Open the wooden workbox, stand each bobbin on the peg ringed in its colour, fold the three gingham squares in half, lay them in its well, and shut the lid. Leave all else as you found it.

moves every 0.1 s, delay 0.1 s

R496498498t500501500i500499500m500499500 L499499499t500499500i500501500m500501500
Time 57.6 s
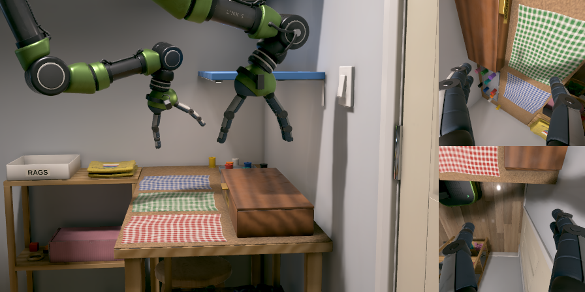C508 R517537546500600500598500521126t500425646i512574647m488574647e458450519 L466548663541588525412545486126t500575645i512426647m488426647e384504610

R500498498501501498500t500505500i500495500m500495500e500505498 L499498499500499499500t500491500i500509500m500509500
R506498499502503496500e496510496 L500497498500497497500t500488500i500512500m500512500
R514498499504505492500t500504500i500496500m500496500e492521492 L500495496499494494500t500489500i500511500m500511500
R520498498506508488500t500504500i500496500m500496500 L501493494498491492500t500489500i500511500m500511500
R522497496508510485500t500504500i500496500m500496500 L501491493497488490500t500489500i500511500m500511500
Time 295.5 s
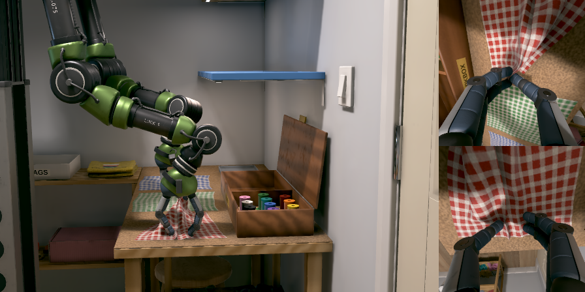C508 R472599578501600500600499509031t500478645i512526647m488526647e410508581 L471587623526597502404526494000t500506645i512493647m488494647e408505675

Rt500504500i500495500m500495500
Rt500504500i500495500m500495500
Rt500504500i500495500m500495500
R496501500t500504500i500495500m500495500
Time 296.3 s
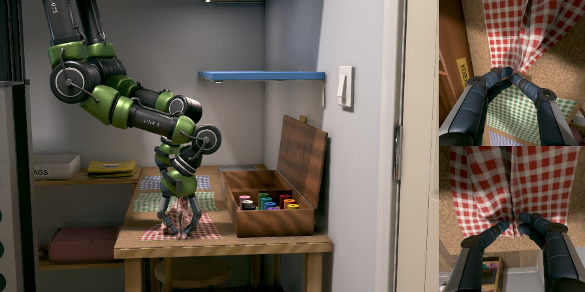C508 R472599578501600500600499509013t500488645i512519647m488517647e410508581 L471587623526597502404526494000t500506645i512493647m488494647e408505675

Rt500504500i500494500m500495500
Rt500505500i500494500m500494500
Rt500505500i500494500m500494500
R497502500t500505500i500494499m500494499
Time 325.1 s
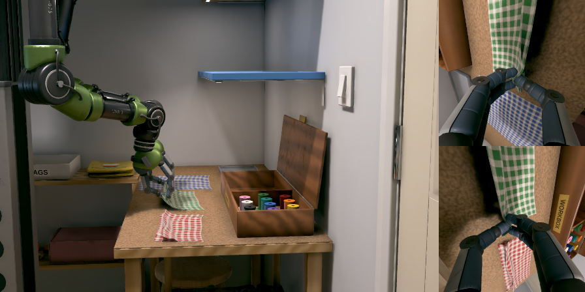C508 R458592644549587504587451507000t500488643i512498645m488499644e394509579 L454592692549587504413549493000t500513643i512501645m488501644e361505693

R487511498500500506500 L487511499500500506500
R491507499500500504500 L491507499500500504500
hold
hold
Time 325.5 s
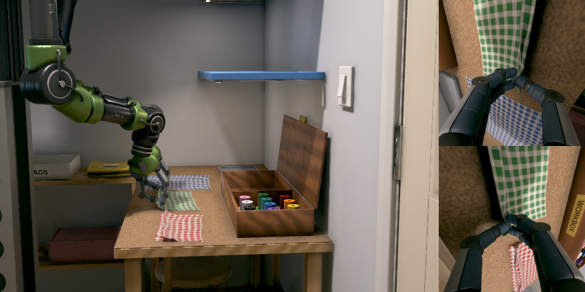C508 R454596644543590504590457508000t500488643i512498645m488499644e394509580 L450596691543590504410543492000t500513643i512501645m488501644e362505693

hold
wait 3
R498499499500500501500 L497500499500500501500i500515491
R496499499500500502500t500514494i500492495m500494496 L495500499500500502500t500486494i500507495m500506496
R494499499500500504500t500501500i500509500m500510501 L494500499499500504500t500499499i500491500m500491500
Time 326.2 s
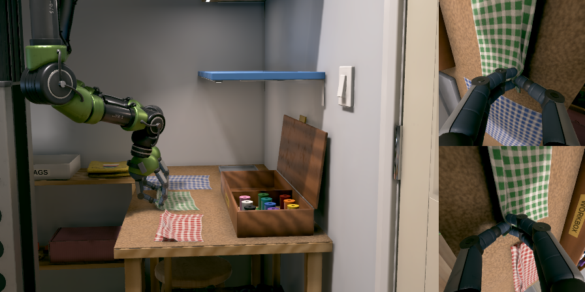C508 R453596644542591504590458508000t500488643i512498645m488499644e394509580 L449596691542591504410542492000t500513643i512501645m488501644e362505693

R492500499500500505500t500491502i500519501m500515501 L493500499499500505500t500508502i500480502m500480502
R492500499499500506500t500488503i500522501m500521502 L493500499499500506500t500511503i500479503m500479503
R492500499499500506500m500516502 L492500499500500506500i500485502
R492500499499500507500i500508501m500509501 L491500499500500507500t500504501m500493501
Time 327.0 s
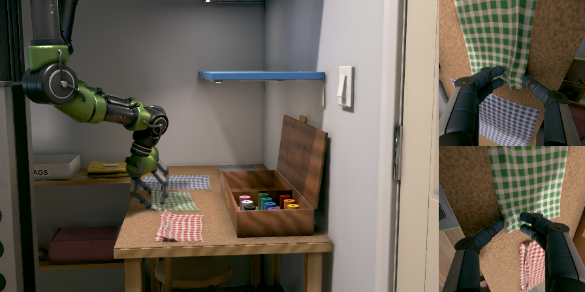C508 R448597643530595503595470508026t500478645i512521647m488521646e395509581 L444597691530595503405531492026t500522646i512479647m488479647e364506692

R488498499499500506500 L489498499500500506500
R489496499499500507500 L489496499500500506500
R490493499500500506500 L490492499500500506500
R493487499500500506500 L492486499500500506500
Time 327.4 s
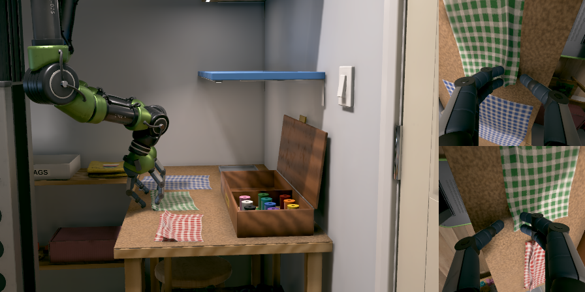C508 R445596643524597502597476508026t500478645i512521647m488521646e395509581 L441596690524597502403524492026t500522646i512479647m488479647e364506692

R495481499 L495481499500500505500
R500476500500500504500 L499477500500500504500
R503476500 L503476500499500503500
R504482500500500503500 L504482500
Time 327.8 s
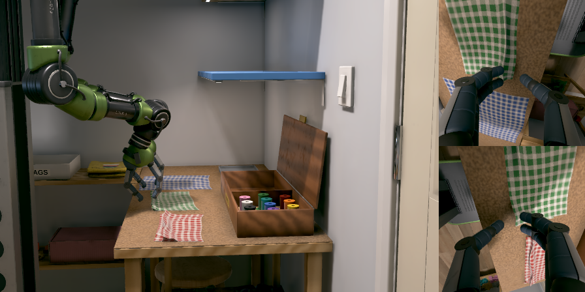C508 R443591643519598502598481508026t500478645i512521647m488521646e395509581 L439591690519598502402519492026t500522646i512479647m488479647e364506692

R503489500 L503489500
L501495500500500501500
hold
hold
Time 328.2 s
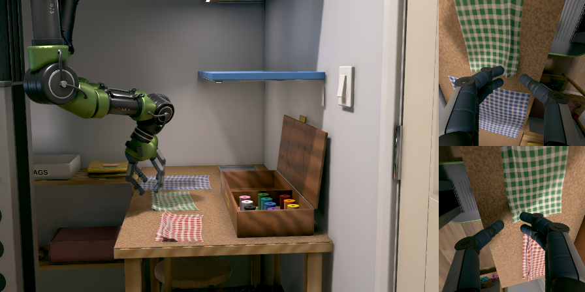C508 R444587643517599502598483508026t500478645i512521647m488521646e396509582 L440587690517598501402517491026t500522646i512479647m488479647e365506692

hold
B500501500
B500509500
B501524501
B502537501
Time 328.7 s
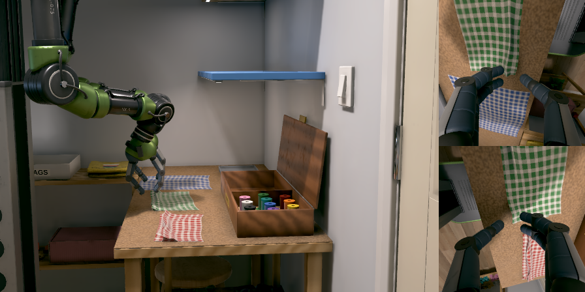C508 R444587645517599503598483508026t500478645i512521647m488521646e395509585 L440587693517599502402517492026t500522646i512479647m488479647e365506696

B502542501
B502537501
B501524500
hold
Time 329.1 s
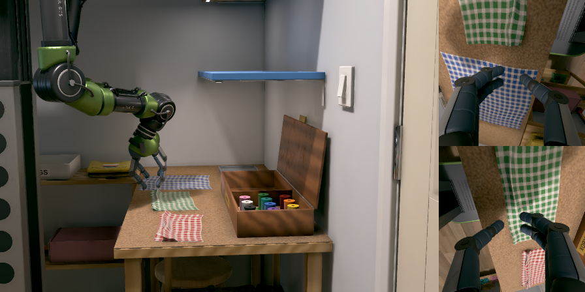C508 R444587663517599501598483509026t500478645i512521647m488521646e395509598 L439588710517599501402517491026t500522646i512479647m488479647e364506708

hold
B500499500
B500501500
B500504501
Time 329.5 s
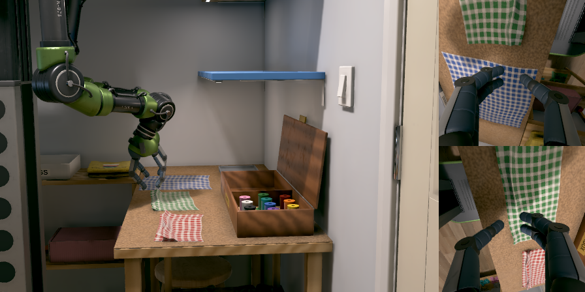C508 R444587660517599503598483508026t500478645i512521647m488521646e395509600 L440587708517599502402517492026t500522646i512479647m488479647e364506711

B500506501
B500507500
B500507500
B501507500
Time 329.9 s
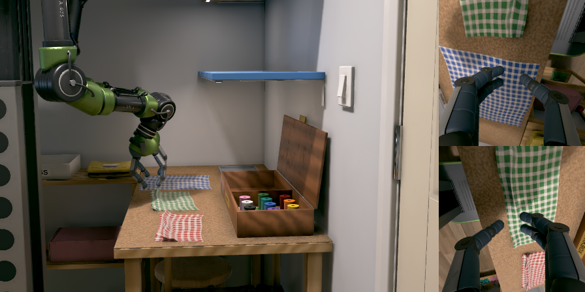C508 R443587665517599502598483509026t500478645i512521647m488521646e395509603 L439587713517599501402517491026t500522646i512479647m488479647e364506713

B501508500
B500508500
B500509500
L499500501 B500510500
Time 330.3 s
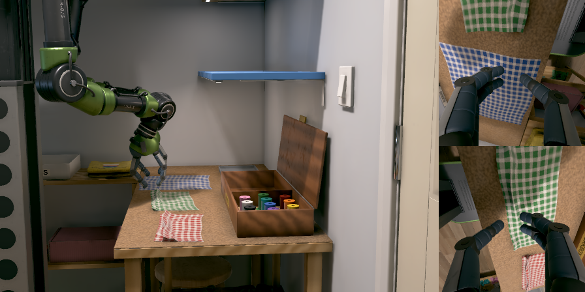C508 R443587667517599502598483509026t500478645i512521647m488521646e395509606 L439587715517599502402517491026t500522646i512479647m488479647e364506716

B501511500
B501511501
B501511501
B500511500
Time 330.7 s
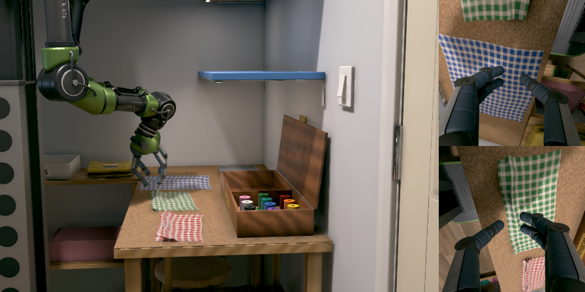C508 R443587672517599502598483509026t500478645i512521647m488521646e395509610 L439587720517599501402517491026t500522646i512479647m488479647e364506720

B500511500
B500511500
B501511500
B501511500
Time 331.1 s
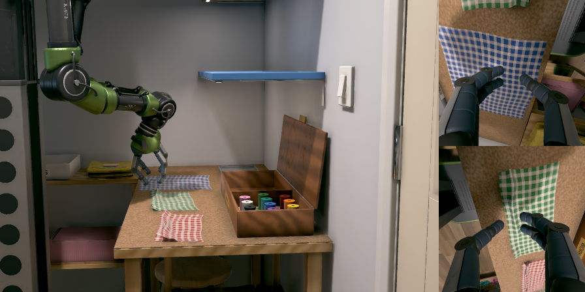C508 R443587677517599502598483509026t500478645i512521647m488521646e394509616 L439587725517599501402517491026t500522646i512479647m488479647e363506726

B501511501
B500511501
B500511500
B500510500
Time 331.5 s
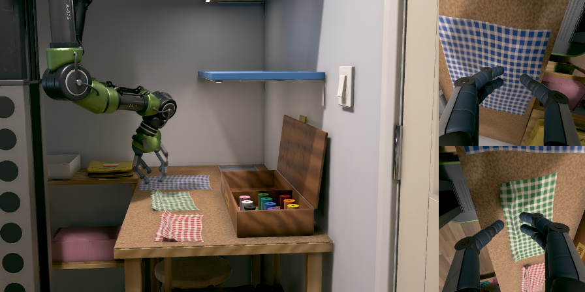C508 R443587682517599502598483509026t500478645i512521647m488521646e394509620 L439587729517599501402517491026t500522646i512479647m488479647e363506731

B500509500
B500508500
B501508500
B501507500
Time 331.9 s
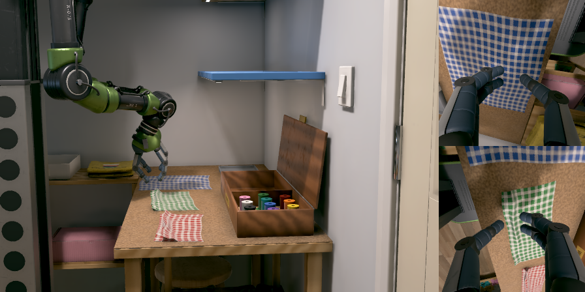C508 R442587685517599502598483509026t500478645i512521647m488521646e394509624 L438587733517599501402517491026t500522646i512479647m488479647e363506734

B500506500
B500505500
B500505500
B500504500
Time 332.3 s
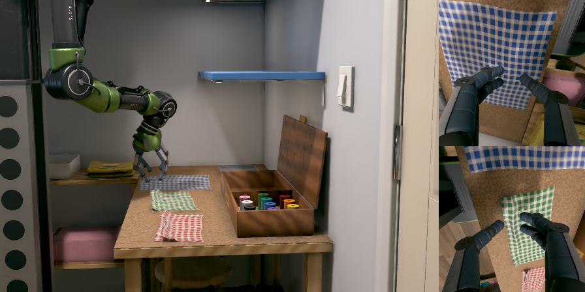C508 R443587688517599502598483509026t500478645i512521647m488521646e394509626 L438587735517599501402517491026t500522646i512479647m488479647e363506736

B500503500
hold
hold
hold
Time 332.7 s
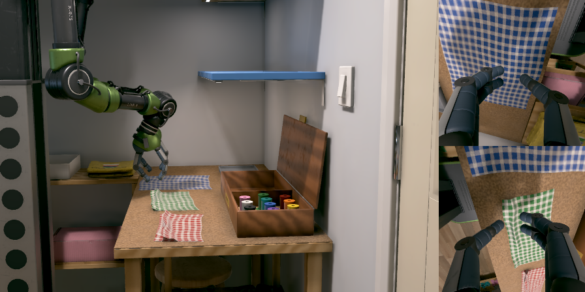C508 R442587689517599502598483509026t500478645i512521647m488521646e394509627 L438587736517599501402517491026t500522646i512479647m488479647e363506737

hold
hold
hold
hold
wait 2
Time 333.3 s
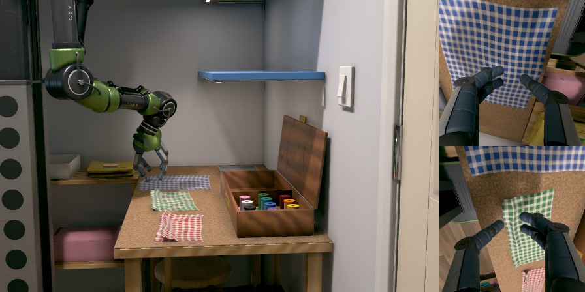C508 R442587688517599502598483509026t500478645i512521647m488521646e394509627 L438587736517599501402517491026t500522646i512479647m488479647e363506737

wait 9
R504500508t500496500i500503500m500503500 L504500508t500503500i500497500m500497500
R509500517500501501500t500488500i500512500m500512500 L510500517500501501500t500512500i500489500m500489500
R517500530500501502500t500485500i500515500m500515500 L518500530500501502500t500515500i500485500m500485500
R523501539500501503500t500488500 L525500539500501503500
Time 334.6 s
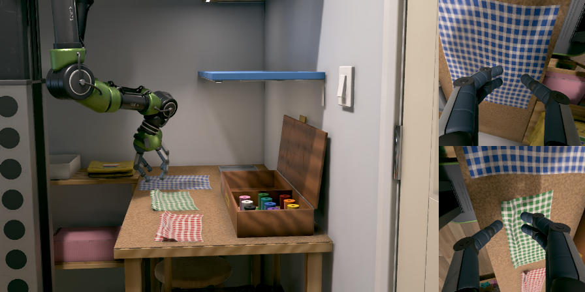C508 R444587691517599502598483509040t500471646i512528647m488528646e397509630 L440587739517599501402517491039t500529646i512473647m488473647e366507736

R526501544500502503500 L528501545500501503500
R527503546499502504500 L529503546500502504500
R526509544499501507500 L528509545500502507500
R525515541499501510500 L526515542500501510500t500501500
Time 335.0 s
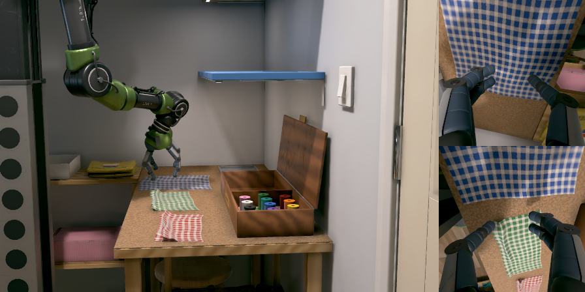C508 R451588703514599501599486507057t500462646i512536647m488536646e406507640 L447588750514599500401514492056t500537646i512464647m488464647e375508735

R521518534500500511500 L522518535500500511500
R516518526500500510500 L517519527500500510500
R509513515 L510513516
R503507507 L504507508
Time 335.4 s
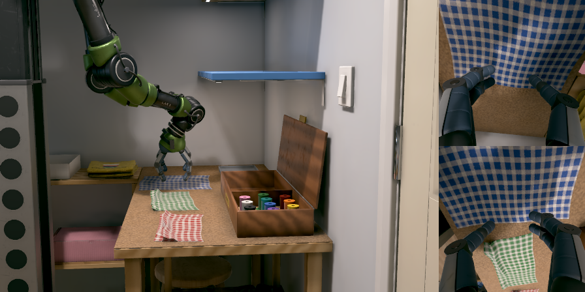C508 R458593715503600500600497507057t500462646i512536647m488537646e421500657 L454593762503600500400503493057t500538646i512464647m488464647e392508739

hold
hold
hold
hold
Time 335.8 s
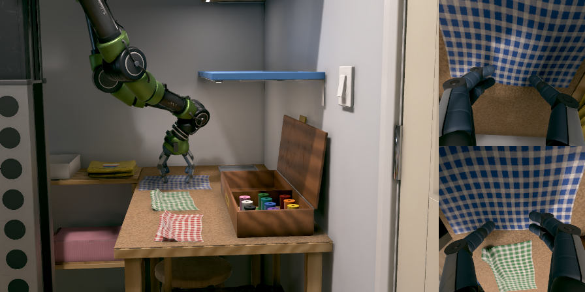C508 R459595717500600500600500507057t500462646i512536647m488537646e425496662 L455595764500600500400500493057t500538646i512464647m488464647e396508741

hold
hold
L500500499
hold
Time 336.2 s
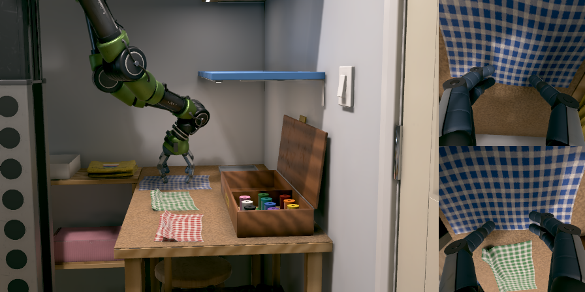C508 R459595717500600500600500507057t500462646i512536647m488537646e426496662 L456595765500600500400500493057t500538646i512464647m488464647e396508741

L500500498
hold
hold
hold
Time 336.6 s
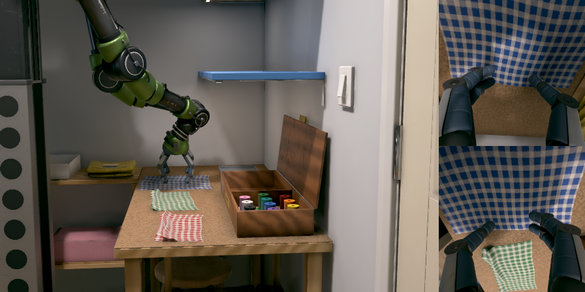C508 R459595717500600500600500507057t500462646i512536647m488537646e426496662 L456595764501600500400501493057t500538646i512464647m488464647e396508741

hold
R498503499 L500502500
R497507499 L500505500
R497509499 L500508500
R498508499 L500507500
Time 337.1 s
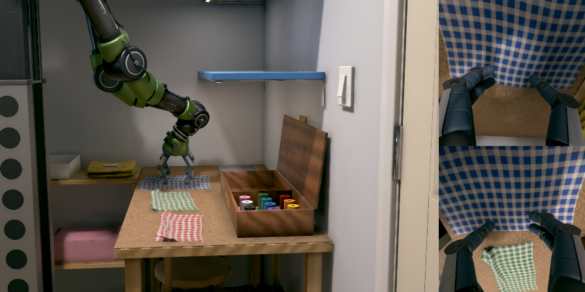C508 R458597717500600500600500507057t500462646i512536647m488537646e426496663 L456597764501600500400501493057t500538646i512464647m488464647e397508741

L499505500
hold
hold
R499500499
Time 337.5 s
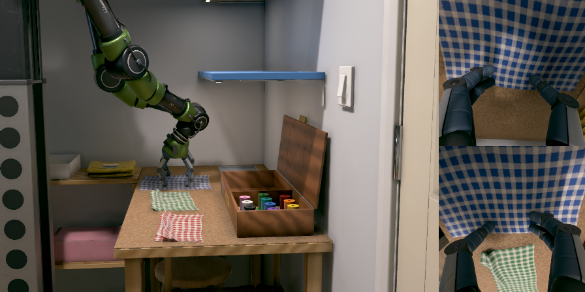C508 R458598716500600500600500507057t500462646i512536647m488537646e427495664 L456598765501600500400500493057t500538646i512464647m488464647e398508741

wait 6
L499498499
hold
hold
hold
hold
